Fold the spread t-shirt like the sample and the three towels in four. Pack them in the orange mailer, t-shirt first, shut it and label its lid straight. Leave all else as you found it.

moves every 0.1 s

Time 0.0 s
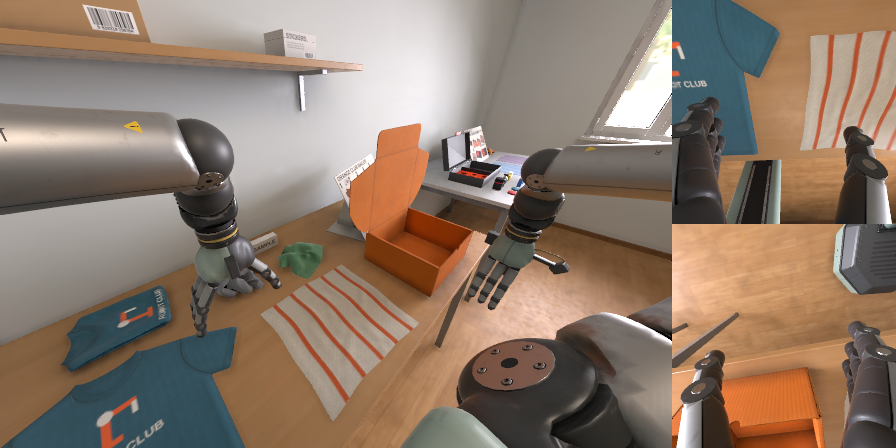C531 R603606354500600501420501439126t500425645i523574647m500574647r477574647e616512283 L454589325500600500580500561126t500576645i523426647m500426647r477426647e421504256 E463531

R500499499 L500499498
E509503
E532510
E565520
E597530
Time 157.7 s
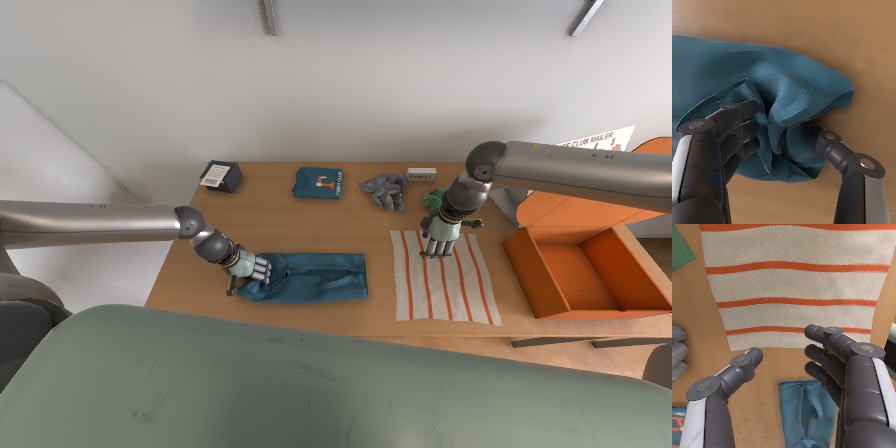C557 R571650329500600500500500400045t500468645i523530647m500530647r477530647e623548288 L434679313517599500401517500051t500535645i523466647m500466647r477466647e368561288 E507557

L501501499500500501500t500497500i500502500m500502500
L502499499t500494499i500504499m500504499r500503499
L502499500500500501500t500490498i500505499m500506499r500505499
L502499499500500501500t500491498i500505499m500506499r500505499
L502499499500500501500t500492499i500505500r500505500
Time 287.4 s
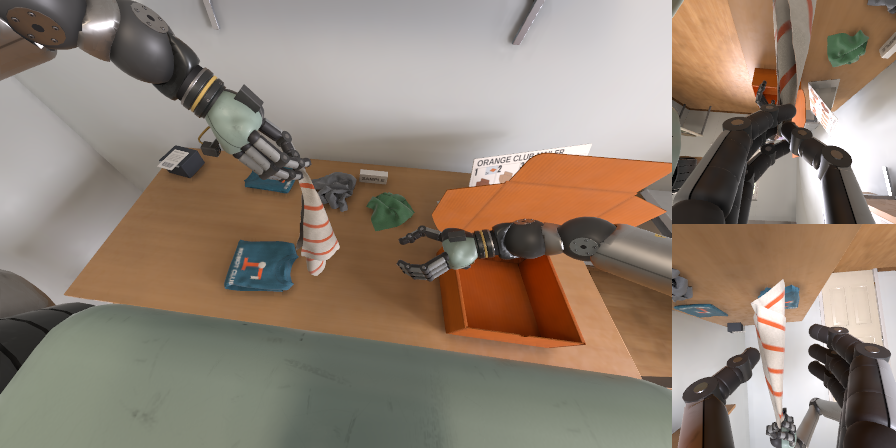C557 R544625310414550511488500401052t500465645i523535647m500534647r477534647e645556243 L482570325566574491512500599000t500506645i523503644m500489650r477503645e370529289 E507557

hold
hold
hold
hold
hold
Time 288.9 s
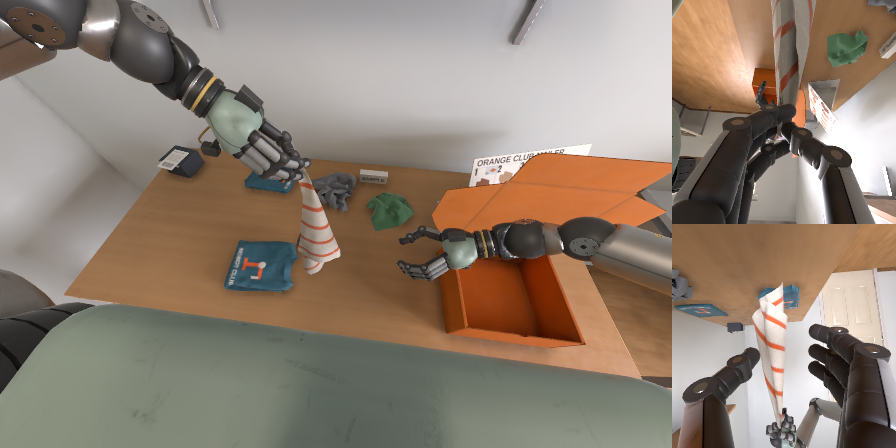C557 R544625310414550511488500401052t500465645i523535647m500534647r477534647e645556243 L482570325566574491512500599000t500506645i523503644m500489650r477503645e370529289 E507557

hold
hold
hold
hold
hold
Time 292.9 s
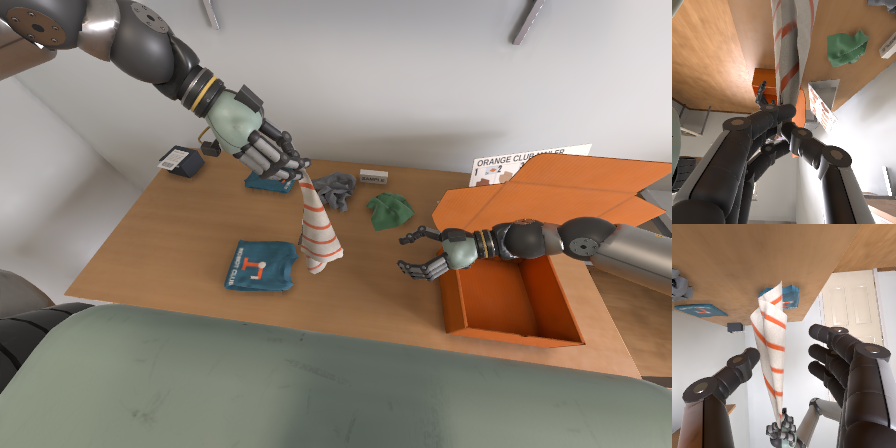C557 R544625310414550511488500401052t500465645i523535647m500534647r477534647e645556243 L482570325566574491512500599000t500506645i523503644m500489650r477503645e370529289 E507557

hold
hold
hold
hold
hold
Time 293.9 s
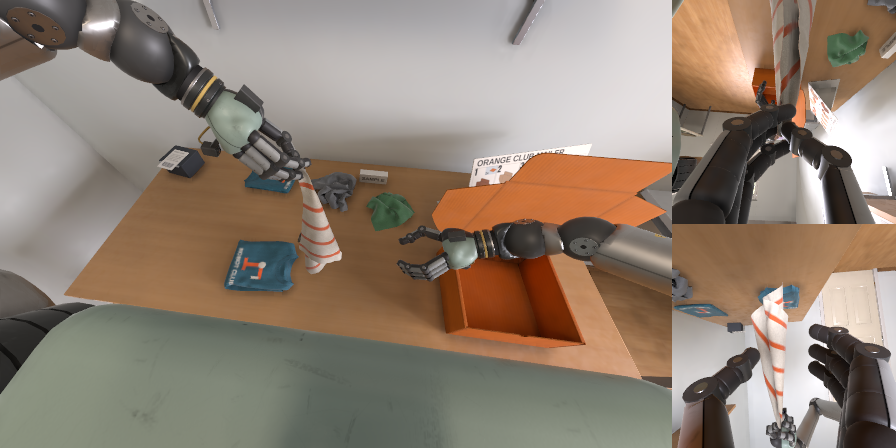C557 R544625310414550511488500401052t500465645i523535647m500534647r477534647e645556243 L482570325566574491512500599000t500506645i523503644m500489650r477503645e370529289 E507557

hold
hold
hold
hold
hold
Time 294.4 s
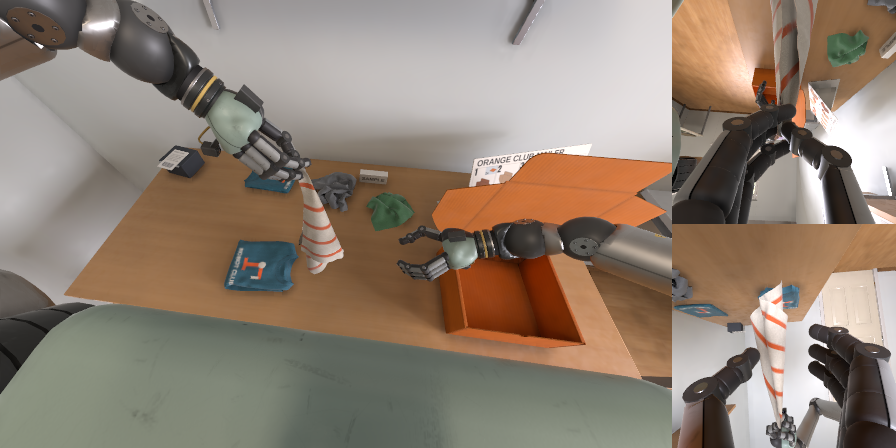C557 R544625310414550511488500401052t500465645i523535647m500534647r477534647e645556243 L482570325566574491512500599000t500506645i523503644m500489650r477503645e370529289 E507557

hold
hold
hold
hold
hold
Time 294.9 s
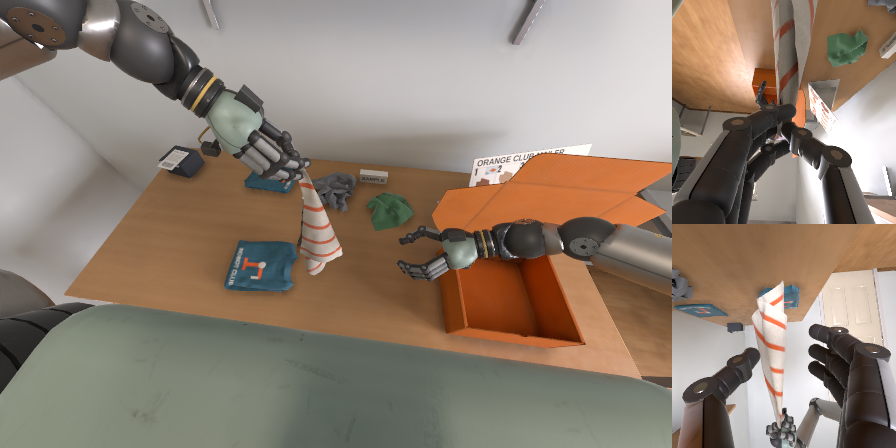C557 R544625310414550511488500401052t500465645i523535647m500534647r477534647e645556243 L482570325566574491512500599000t500506645i523503644m500489650r477503645e370529289 E507557

hold
hold
hold
hold
hold
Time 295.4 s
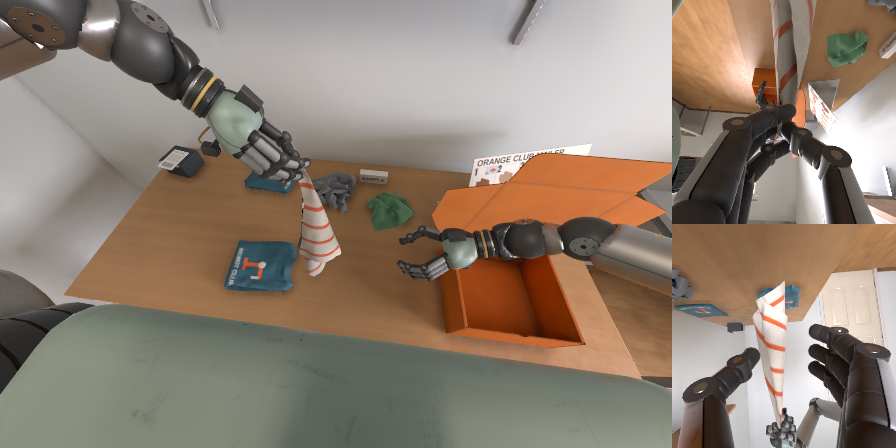C557 R544625310414550511488500401052t500465645i523535647m500534647r477534647e645556243 L482570325566574491512500599000t500506645i523503644m500489650r477503645e370529289 E507557

L499499499502503501500
L500499499504506502500
L500499499506508503500
L501499498507510505500
L501499498508512506500e510484509
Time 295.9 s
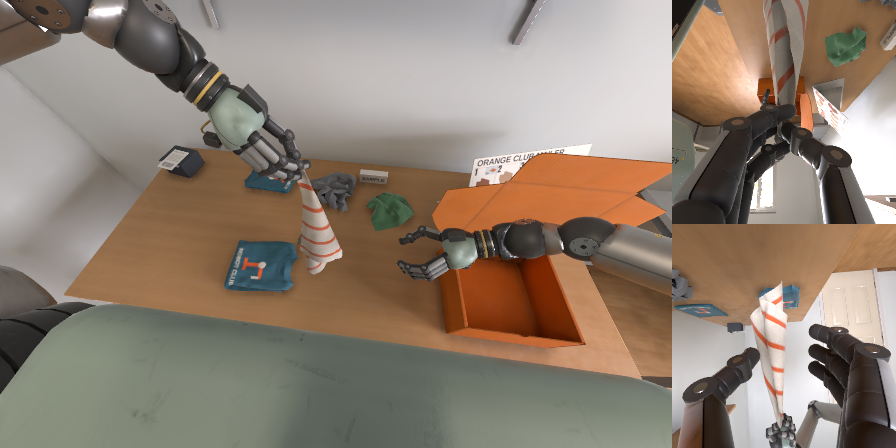C557 R544625310414550511488500401052t500465645i523535647m500534647r477534647e645556243 L482570325562578490524493597000t500506645i523503644m500489650r477503645e373526292 E507557

L501499499509513505500
L500498499509513505500
L500498498509513506500
L500499498510513506500
L500499499510514506500
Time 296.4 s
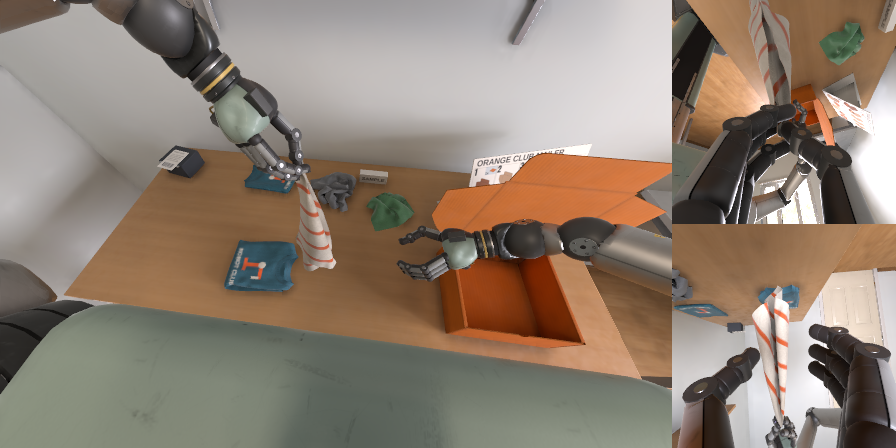C557 R544625310414550511488500401052t500465645i523535647m500534647r477534647e645556243 L482570325549586491551480584000t500505645i523503644m500489650r477503645e378519295 E507557

L500499498509514506500
L501499498509513506500
L501499499509513505500
L500499499509514505500e511485502
L499499498508514504500
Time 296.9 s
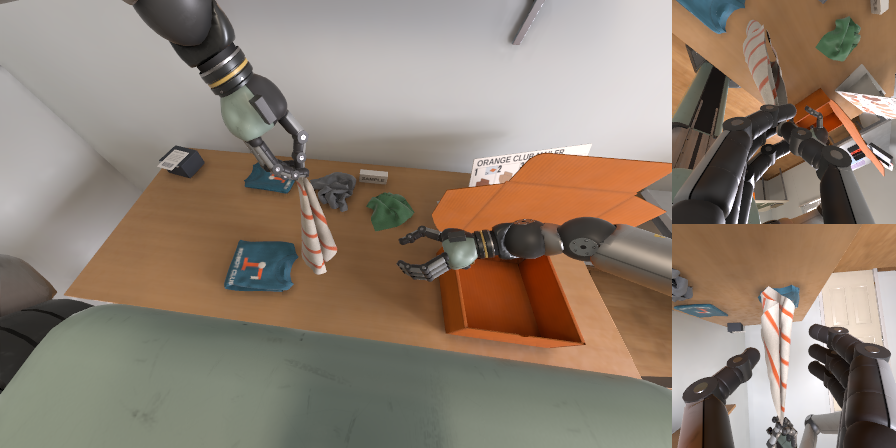C557 R544625310414550511488500401052t500465645i523535647m500534647r477534647e645556243 L482570325538592494573474563000t500505645i523503644m500489650r477503645e385511298 E507557

L499499498507515503500
L500499499506516502500
L500499499505516502500m500515494
L500499499505516502500
L499499499505517502500
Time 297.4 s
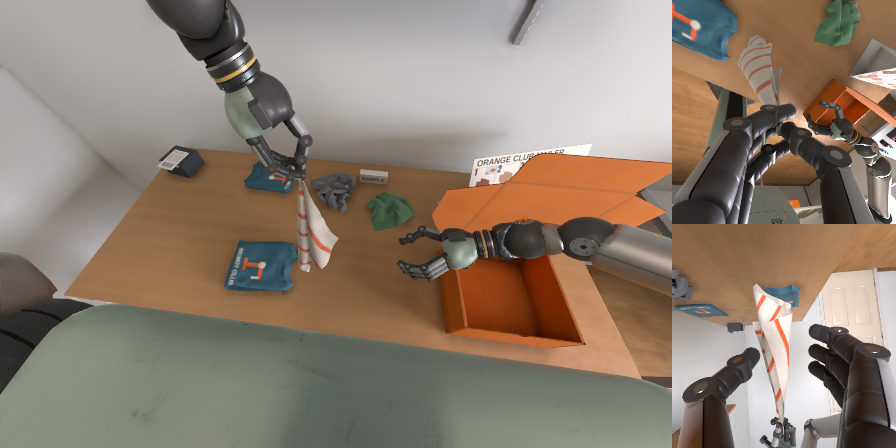C557 R544625310414550511488500401052t500465645i523535647m500534647r477534647e645556243 L482570325532594493589472535000t500505645i523503644m500489650r477503645e389507299 E507557

L499499498505517502500
L499499498505516502500
L500499499505516501500
L500500499505516501500
L499500499505516502500e507491500
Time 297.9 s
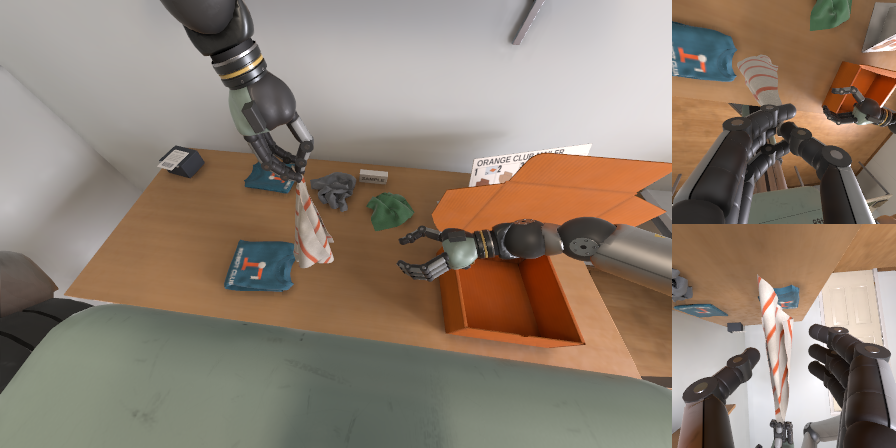C557 R544625310414550511488500401052t500465645i523535647m500534647r477534647e645556243 L482570325527596493596473503000t500505645i523503644m500489650r477503645e392505300 E507557

L499499499506517502500
L500499498506517502500
L500499498505516502500
L499499499505516501500
L499500499505517501500
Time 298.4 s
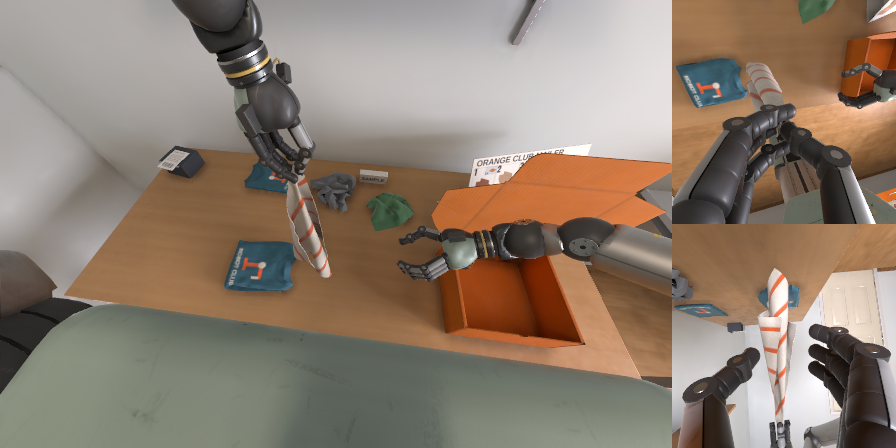C557 R544625310414550511488500401052t500465645i523535647m500534647r477534647e645556243 L482570325522597495593477470000t500505645i523503644m500489650r477503645e395501300 E507557

L499500498505516502500
L499499498505516502500
L500499499505515502500
L500499499504513501500e506493498
L499499498503510501500
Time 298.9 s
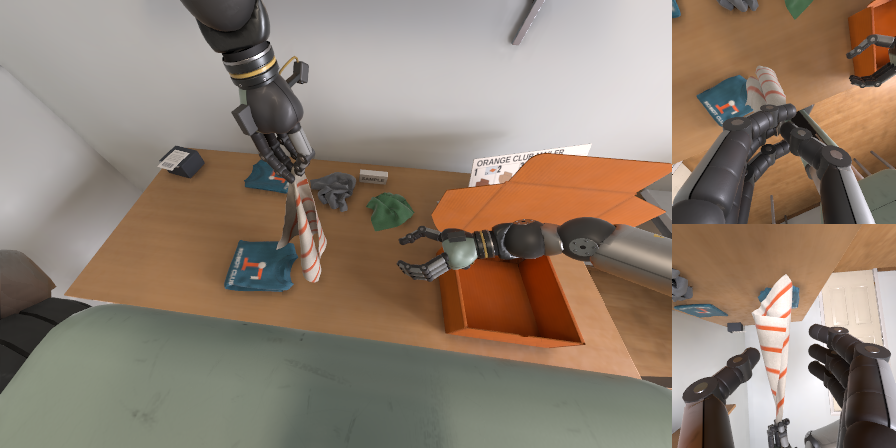C557 R544625310414550511488500401052t500465645i523535647m500534647r477534647e645556243 L482570325518598497582484444000t500505645i523503644m500489650r477503645e398497299 E507557

L498499498502508501500
hold
L499500499501501500500
hold
hold
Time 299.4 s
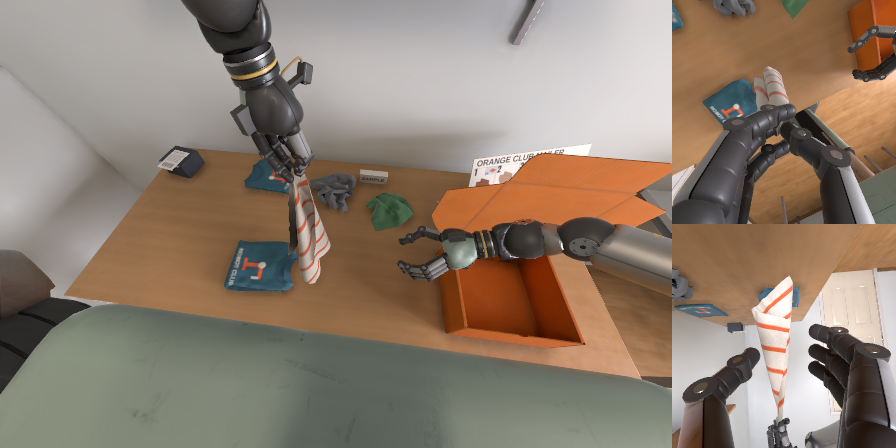C557 R544625310414550511488500401052t500465645i523535647m500534647r477534647e645556243 L482570325517599498578485440000t500505645i523503644m500489650r477503645e399497299 E507557

hold
L499499499
L498499499
hold
hold
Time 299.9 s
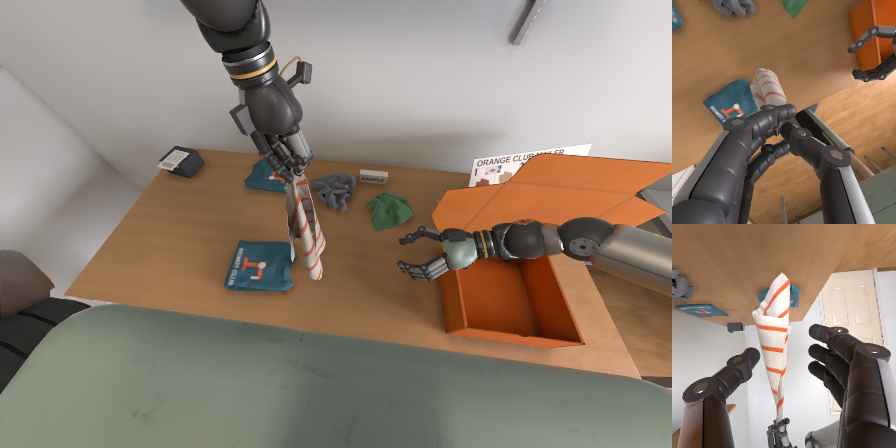C557 R544625310414550511488500401052t500465645i523535647m500534647r477534647e645556243 L482570325517599498579485440000t500505645i523503644m500489650r477503645e399497299 E507557

hold
hold
hold
hold
hold
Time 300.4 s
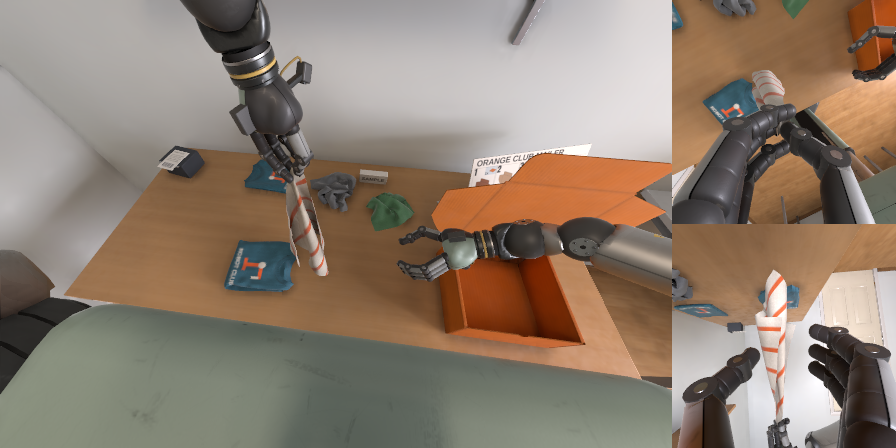C557 R544625310414550511488500401052t500465645i523535647m500534647r477534647e645556243 L482570325517599498579485440000t500505645i523503644m500489650r477503645e399497299 E507557

hold
hold
hold
hold
hold
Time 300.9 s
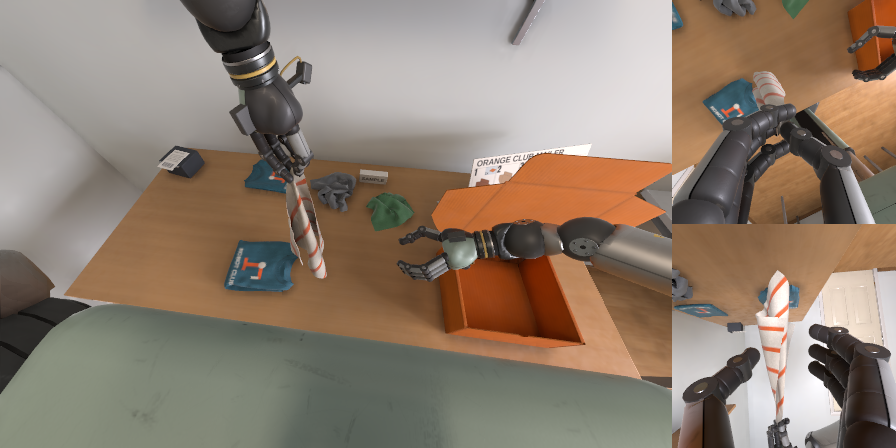C557 R544625310414550511488500401052t500465645i523535647m500534647r477534647e645556243 L482570325517599498579485440000t500505645i523503644m500489650r477503645e399497299 E507557

hold
hold
hold
hold
hold
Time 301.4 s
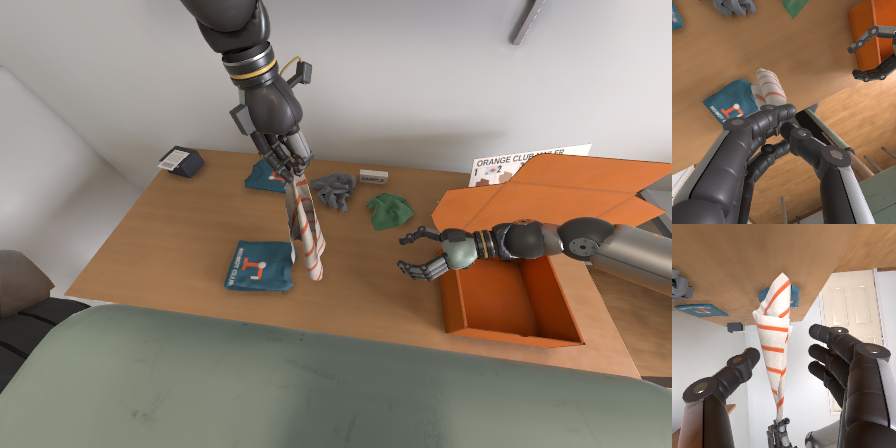C557 R544625310414550511488500401052t500465645i523535647m500534647r477534647e645556243 L482570325517599498579485440000t500505645i523503644m500489650r477503645e399497299 E507557

hold
hold
hold
hold
hold
